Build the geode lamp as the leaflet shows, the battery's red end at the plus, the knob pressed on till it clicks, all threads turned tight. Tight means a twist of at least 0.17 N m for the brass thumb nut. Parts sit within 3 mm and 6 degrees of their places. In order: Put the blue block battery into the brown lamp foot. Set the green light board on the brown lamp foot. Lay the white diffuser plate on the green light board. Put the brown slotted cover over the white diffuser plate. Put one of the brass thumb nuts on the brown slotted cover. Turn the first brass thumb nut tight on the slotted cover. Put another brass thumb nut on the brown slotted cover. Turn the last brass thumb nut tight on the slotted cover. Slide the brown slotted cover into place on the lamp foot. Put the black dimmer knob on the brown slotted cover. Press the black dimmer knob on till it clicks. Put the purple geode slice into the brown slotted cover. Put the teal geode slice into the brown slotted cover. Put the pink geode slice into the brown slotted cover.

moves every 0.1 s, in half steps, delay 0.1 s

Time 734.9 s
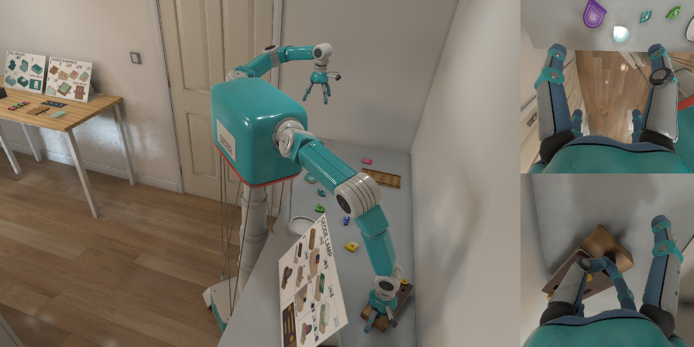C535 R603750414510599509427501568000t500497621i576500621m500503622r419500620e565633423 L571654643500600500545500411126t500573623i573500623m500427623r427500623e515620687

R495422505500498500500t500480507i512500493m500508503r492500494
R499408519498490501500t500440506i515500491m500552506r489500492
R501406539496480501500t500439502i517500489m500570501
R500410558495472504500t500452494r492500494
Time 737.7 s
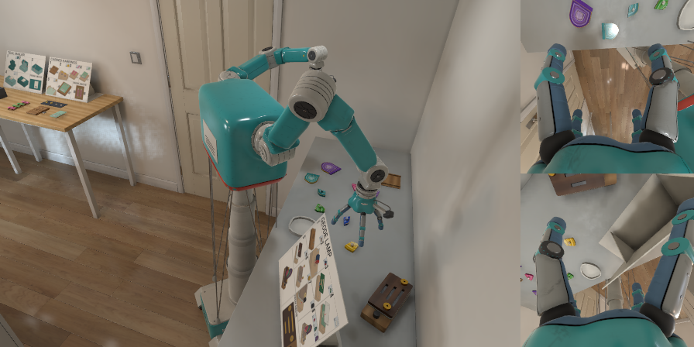C535 R575682445500600501401500515126t500427623i596500609m500572623r405500610e526575441 L561654629500600500537500407126t500573623i573500623m500427623r427500623e510619678

R502498499 B447500434
B453500438
B464499447
B478498458
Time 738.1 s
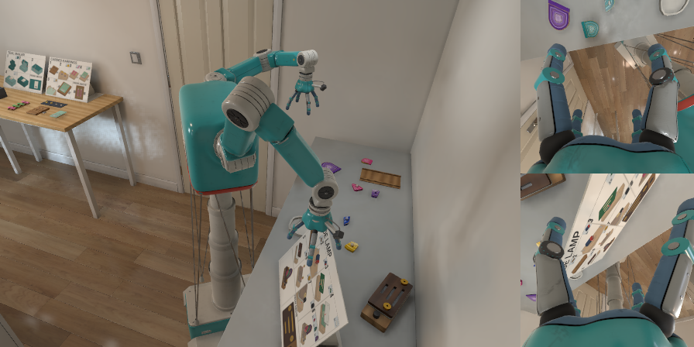C535 R539682426500600501404500527126t500427623i596500609m500572623r405500610e491575429 L548654611500600500525500403126t500573623i573500623m500427623r427500623e505619666

R508500502 L508502502 B491498470
B497499479
R507498503 B498500477
B499499470
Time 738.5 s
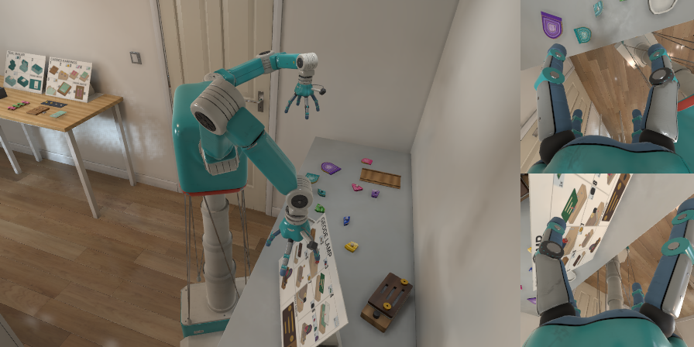C535 R526682419500600501406499535126t500427623i596500609m500572623r405500610e477575425 L549654602500600500517500402126t500573623i573500623m500427623r427500623e509620660

B499498462
B498497454
R502500499 B498496444
B498496433
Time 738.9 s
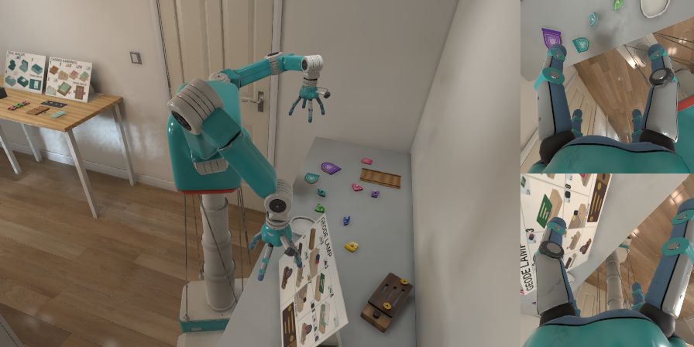C535 R512682413500600501410500544126t500427623i596500609m500572623r405500610e464575424 L554654592500600500507500400126t500573623i573500623m500427623r427500623e521620655

L497496500 B498494429
B497491428
B497489424
B496488421
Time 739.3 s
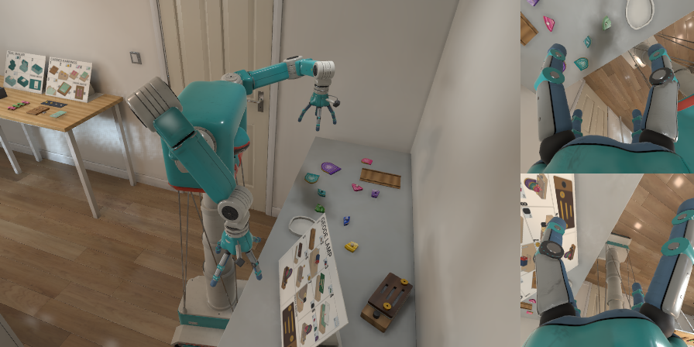C535 R484682405500600501421500562126t500427623i596500609m500572623r405500610e440575426 L562654572500600500486500401126t500573623i573500623m500427623r427500623e543619640

R497496500 B496485421
L497498501 B496483425
B496480428
B496478432
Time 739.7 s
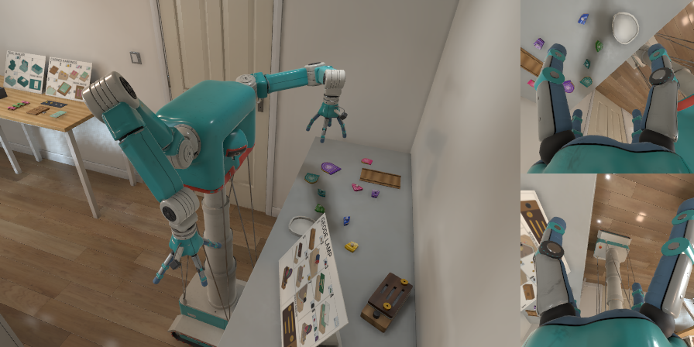C535 R451682404501600501438500579126t500427623i596500609m500572623r405500610e413575434 L567654547500600500463500407126t500573623i573500623m500427623r427500623e564619618

B496476434
R500498500 B497474441
B498472446
B500470454
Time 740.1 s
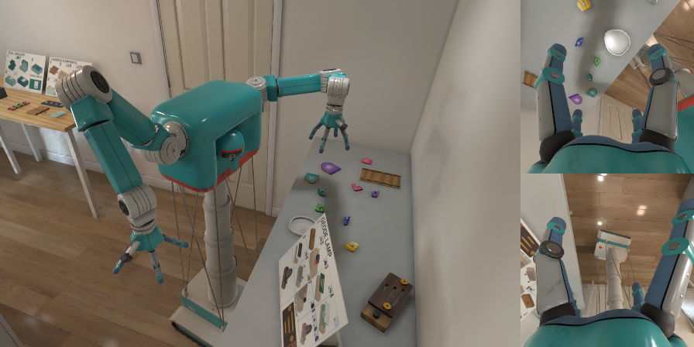C535 R426682408501600501454500589126t500427623i596500609m500572623r405500610e394575445 L566654528500600500447500415126t500573623i573500623m500427623r427500623e576619598

B501469462
B503468473
L501498504 B504468483
R502498500 L500498502
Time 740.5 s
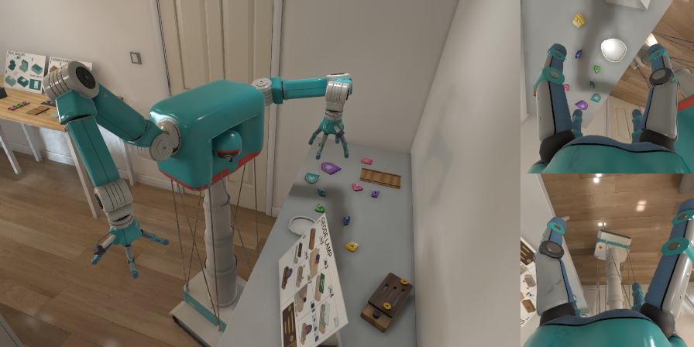C535 R411682413501600501464500593126t500427623i596500609m500572623r405500610e383575453 L564654517500600500438500422126t500573623i573500623m500427623r427500623e581619585

hold
hold
hold
B500500500 E502500
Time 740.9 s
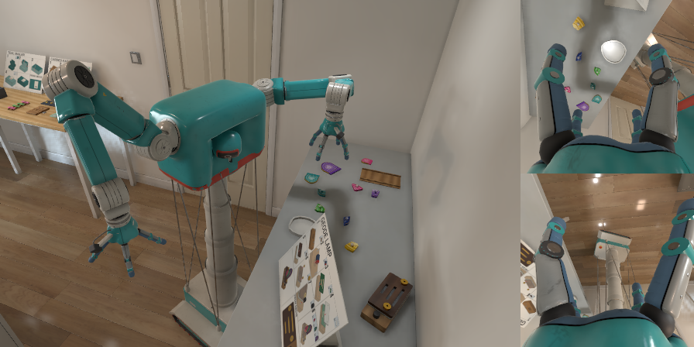C535 R411682413501600501465500594126t500427623i596500609m500572623r405500610e383575454 L564654516500600500437500422126t500573623i573500623m500427623r427500623e581620584

E516501
E542501
R502498500 L499496504 E574501
R507498497 L504500503 E604500
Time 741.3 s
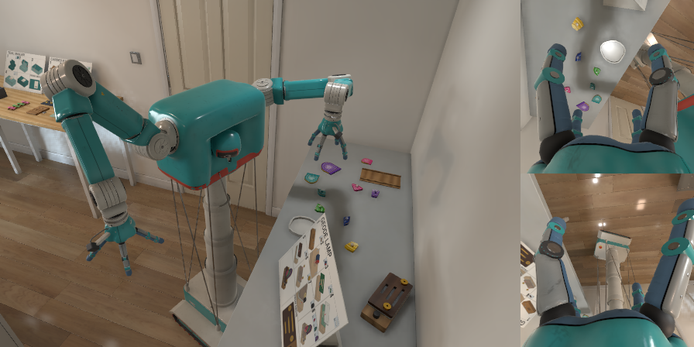C535 R409682414501600501465500594126t500427623i596500609m500572623r405500610e382575455 L562654516500600500437500423126t500573623i573500623m500427623r427500623e581620584

E630500
R494496504 L497496503 E647501
L494496501 E655501
R496498502 E654501
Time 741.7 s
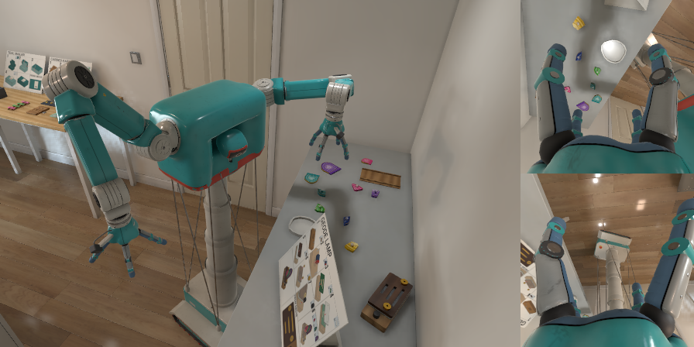C535 R411682413501600501465500594126t500427623i596500609m500572623r405500610e383575454 L564654516500600500437500422126t500573623i573500623m500427623r427500623e581620584

L500498497 E643501
E623501
E595501
E562500
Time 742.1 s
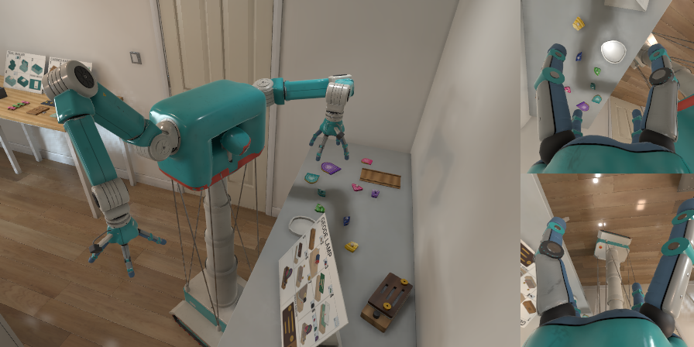C535 R411682413501600501465500594126t500427623i596500609m500572623r405500610e383575454 L564654515500600500437500422126t500573623i573500623m500427623r427500623e581620584

hold
hold
hold
hold
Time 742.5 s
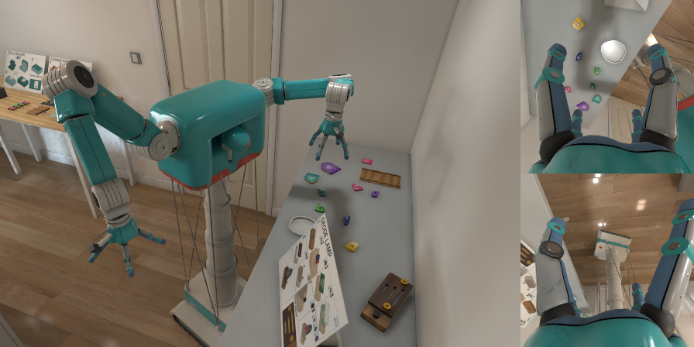C535 R410682413501600501465500594126t500427623i596500609m500572623r405500610e383575454 L564654516500600500437500422126t500573623i573500623m500427623r427500623e581620584

hold
hold
hold
Lt500503499i503500499m500497499r497500499
